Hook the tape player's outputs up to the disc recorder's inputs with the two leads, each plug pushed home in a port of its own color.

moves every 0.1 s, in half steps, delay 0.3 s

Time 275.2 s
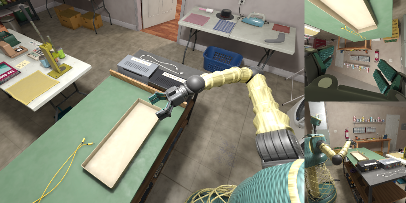C551 R502652365414535464529477407112e655664437

hold
R500500497 B500500498
B500500491
B500500481
R503498500 B500500472
B500500465
R502498501 B500500457
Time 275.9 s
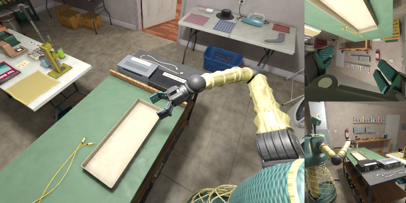C551 R505652369413536467526477406112e661663436

B500500449
B500500441
B500500435
R501500498 B500500431
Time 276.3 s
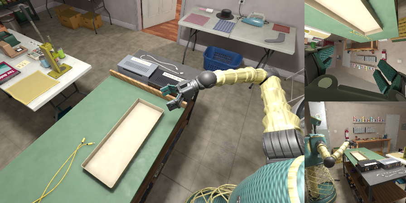C551 R521652384409536478514477404112e684664431

R501500498 B500500426
B500500423
B500500421
R501498498 B500500421
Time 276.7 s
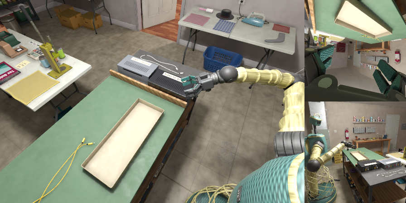C551 R551652404407535498493477403112e720664415

B500500421
B500500421
B500500423
B500500426
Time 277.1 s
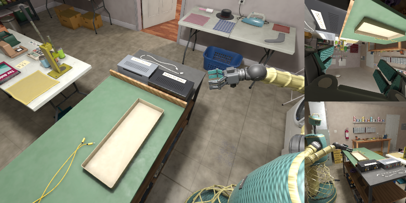C551 R590652419409535521470477407112e756664388

B500500431
B500500436
B500500442
R496500499 B500500449
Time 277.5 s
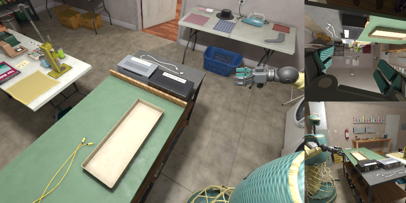C551 R628652423416535541450477417112e783664355

B500500456
R496500501 B500500463
B500500473
R496500501 B500500481
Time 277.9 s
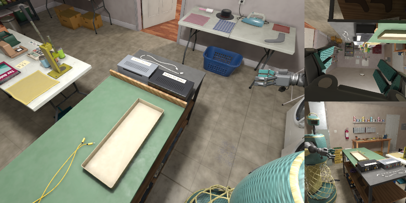C551 R655652421424535554437477426112e797664329

B500500490
R496500499 B503500496
B512500498
B524500496
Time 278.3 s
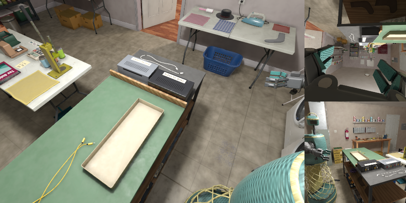C551 R665652419427535559432477430112e802664319

B536500494
B547500492
B555500490
B559499489
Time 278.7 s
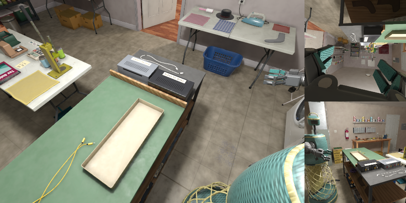C551 R664652428428535560431477431112e799664326

B562499488
B561499490
B556500491
B549500492
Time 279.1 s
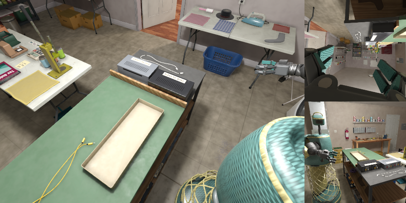C551 R662652451430535562429477433112e794664345

B541500492
B529500494
B516500497
B506500502
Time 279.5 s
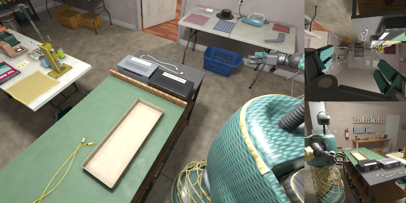C551 R660652472432536564427477435112e789664361

B501500511
R497498499 B500500523
R495500504 B501500535
B502500545
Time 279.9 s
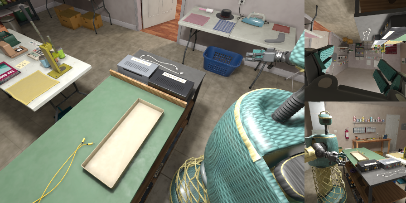C551 R658652475431535563428477435112e788664367

R496500500 B502500555
R496500499 B503500563
B503500569
R496500501 B503500573
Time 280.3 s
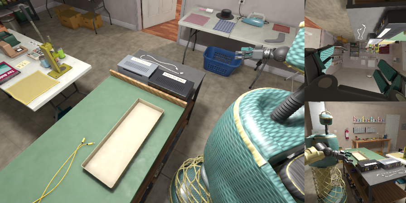C551 R636652482423535554437477426112e779663391

B504500576
B504500574
B504500572
B504500568
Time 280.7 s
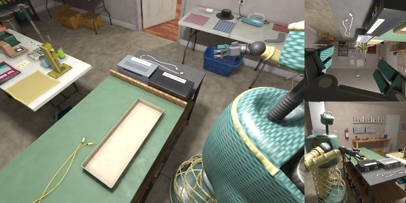C551 R597652484413535535455477414112e757663428

B503500562
B503500554
B502500543
B502500533
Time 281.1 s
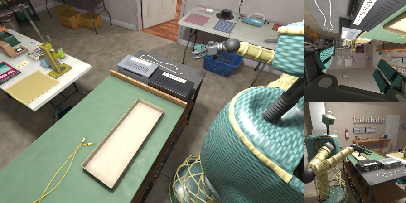C551 R561652479408536516474477406112e729663458

R504498499 B501500521
B501500509
R504498499
hold
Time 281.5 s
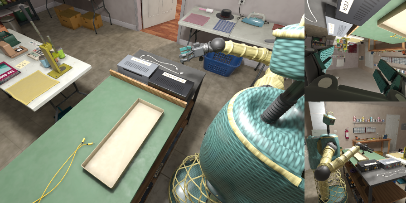C551 R544652473407536507484477404112e714663470

hold
hold
E507504
E529518
E559537
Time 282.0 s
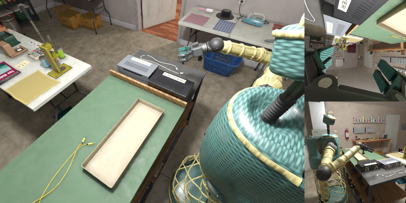C551 R544652473407535506485477404112e713664470

E583552
E589556
E573546
hold
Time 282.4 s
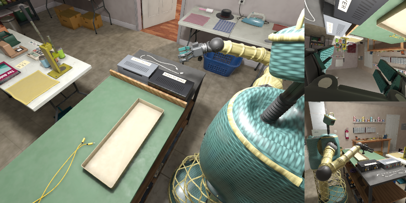C551 R544652473407535506485477404112e713664470

hold
hold
hold
hold
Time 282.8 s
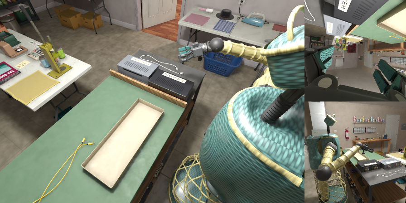C551 R544652473407535506485477404112e713664470

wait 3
R497498500501500501500
R495494506506500503500
R492490512509500505500
R488486516513500506500
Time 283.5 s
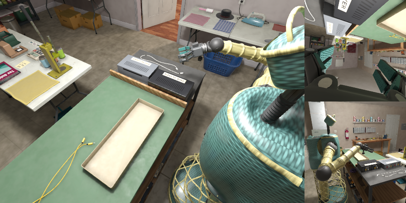C551 R544652473407535507485477404112e713664470

R486482522516500509500
R483476528520500510500
R480474531525500511500
R479470532528500514500
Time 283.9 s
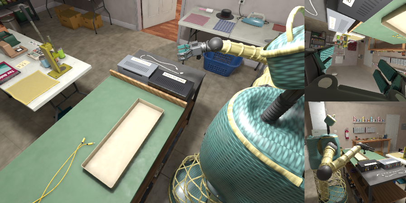C551 R541649477405530509486486402112e712662471

R479466532532498515500
R478464531536498516500
R476462530539498516500
R476462527543496515500e488474513
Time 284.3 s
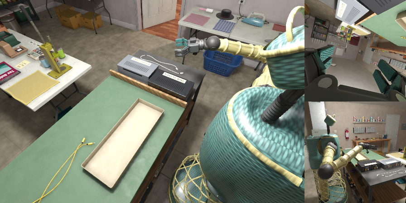C551 R537642485402518514487506401112e710660474

R476460521548492516500
R475462515552490517500
R475466507553490516500
R475472501557488514500
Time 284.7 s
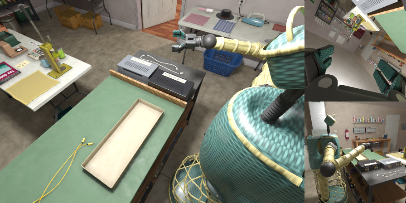C551 R531634491401501513489537408112e707654477

R476478494560484514500
R479490487560482511500
R481500480563478508500
R482514475564476507500
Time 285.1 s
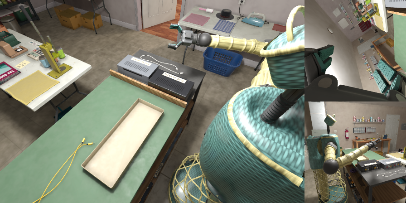C551 R526627491401487500491572431112e702649481

R483528471564474504500
R486542471564472501500
R490554472564470498500
R497566476563468495500
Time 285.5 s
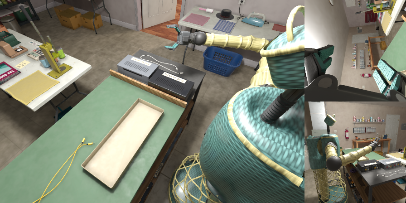C551 R522630486404488476495596472112e696644484

R503578481562464491500e468478517
R508588488560464487500e466480517
R515596498557464484500
R523596507554464482500
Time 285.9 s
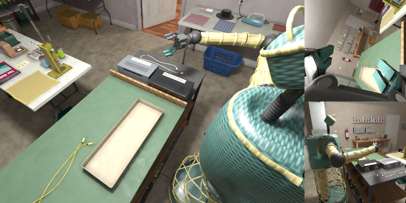C551 R521645481413509452499598520112e690638488

R531596517551464479500
R537596528550464478500
R541590535547464475500e467482513
R546584541543466474500
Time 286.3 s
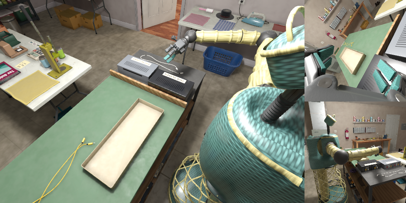C551 R526667483431542441499581559112e683633491

R549576547538470472500
R551566551537472471500
R550556553534472471500e469486510
R548546554528474472500
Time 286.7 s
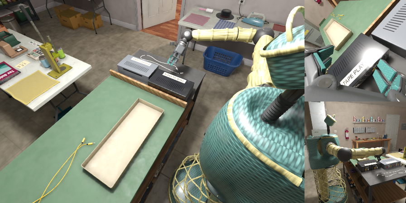C551 R537686493457571445494558581112e677630493

R547538553524478473500
R544528550523482475500
R539520543521484476500e482492505
R535514539519486479500
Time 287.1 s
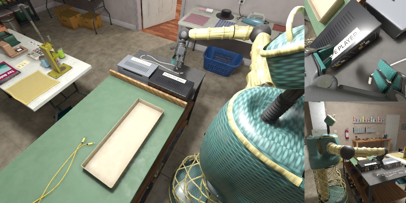C551 R548698505483589457487541590112e671626495

R529512534516488482500
R524508527511492485500
R518504522508494488500
R512500514507496493500e493500502
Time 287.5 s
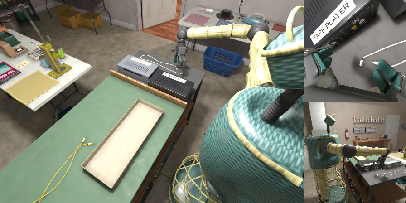C551 R556702515501595469483531594112e667625496

R506500505504496496500e496504502
R501500501503498497500
R499498499
hold
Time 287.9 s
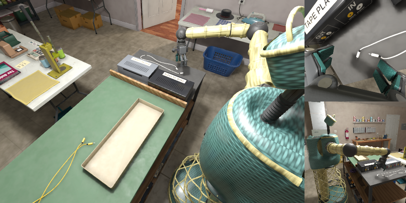C551 R560703519509596473481528594112e666624496

hold
hold
hold
hold
R498498496
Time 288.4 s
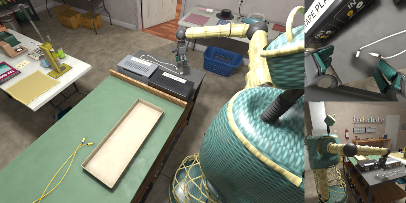C551 R559703519509596474481527594112e666624496

hold
R499498499
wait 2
R500508497504500501460
R500520494510500504460
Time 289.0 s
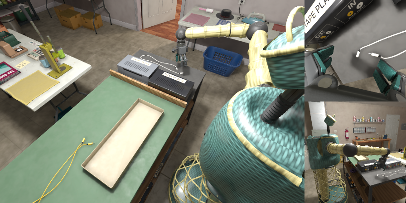C551 R559702518509596474481527594112e666624496

R500534492517500508460
R501546490525500509460
R499552489528500511460
R498552490526500510473
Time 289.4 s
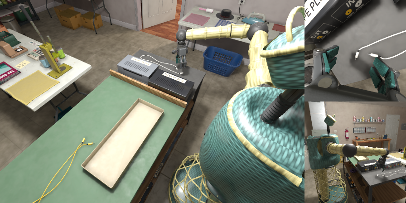C551 R559707518506598481480520596075e668625496

R500546492517500508500
R500534494507500504500
R501518499
hold
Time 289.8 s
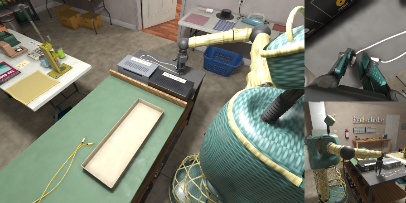C551 R559718516500600499480501598031e673629495

hold
hold
R499508499503500500500
R497516497503500500470
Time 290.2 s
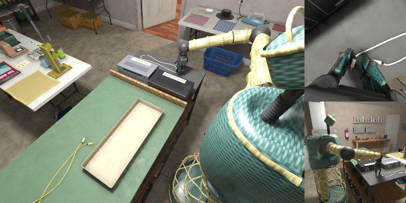C551 R559721516499600500480500598031e673629495

R499512499
hold
R500502497
hold
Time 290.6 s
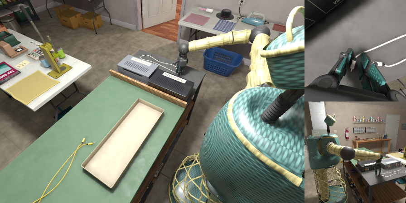C551 R559723516499600501480499598011e672629495

hold
R499484499e507506498
R497466500499502501500
R490444505499510507500
R475432513499518513500
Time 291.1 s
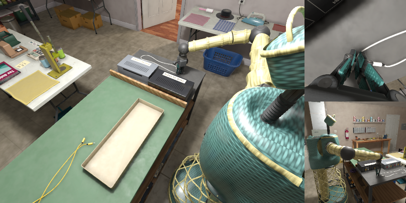C551 R559723516500600501480499598011e672630495

R460452523500530521500
R446478533501542528500
R442490537504546531500
R441490539506548532500
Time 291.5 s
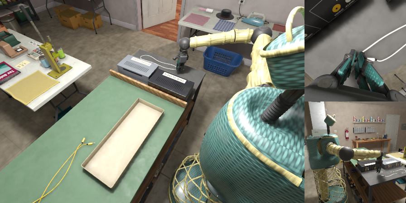C551 R555711518492600501490498600011e675629494

R442490537510548533500
R441492539513548530500e490504505
R438492539513550528500
R436494542514552523500
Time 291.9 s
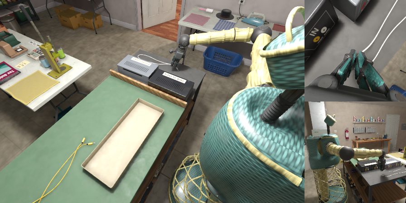C551 R543708526471595510526498597011e674629494

R433494542511554518500
R434496540505556512500
R433498542499556507500e396476520
R434502543490556502500
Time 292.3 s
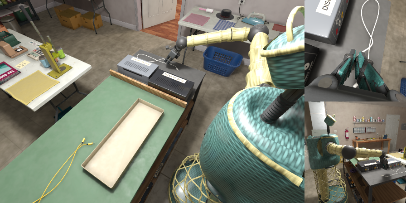C551 R529707536462587531561498579011e663625497

R438506539480552501500
R441506533472548502500
R445508528463542502500
R448510528458538505500e421520504
